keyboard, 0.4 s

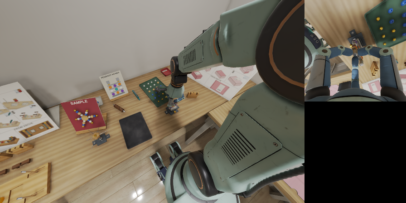R 117 496 342, 1 100 0, 46 0 89, 14, tips 0 -15 132, 13 7 132, -13 7 132. Base. Head -28 55. Camera 605, 0 82 57, 100 0 0

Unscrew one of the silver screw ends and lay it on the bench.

> e45
